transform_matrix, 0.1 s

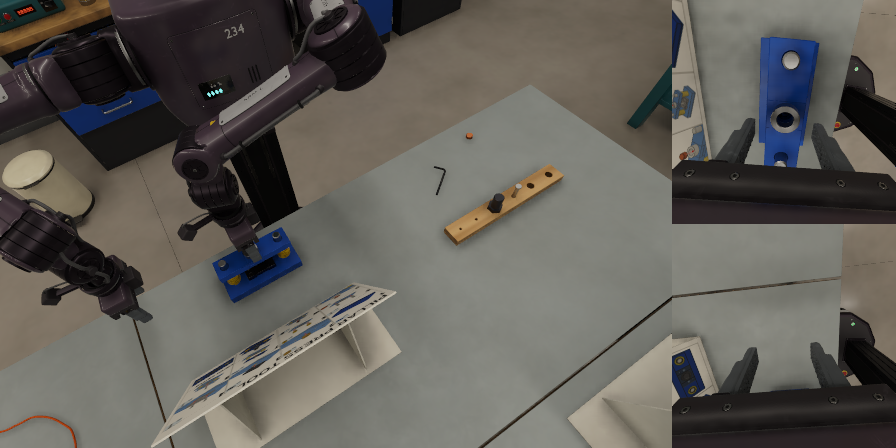R 359 -368 122, 0 0 -100, -100 -8 0, 60. L 339 -113 132, 0 1 -100, -100 -8 -1, 65. Base. Camera 817 -53 856, -51 16 -85, 43 90 -9
right matrix: 0.084 -0.996 0.000 0.359 -0.996 -0.084 0.002 -0.368 -0.002 0.000 -1.000 0.122; gripper: 0.060
left matrix: 0.083 -0.997 0.005 0.339 -0.997 -0.083 0.011 -0.113 -0.011 -0.006 -1.000 0.132; gripper: 0.065
base: 0.000 0.000 0.000

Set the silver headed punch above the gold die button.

left matrix: 0.082 -0.997 0.004 0.344 -0.997 -0.082 0.012 -0.084 -0.011 -0.005 -1.000 0.151; gripper: 0.032
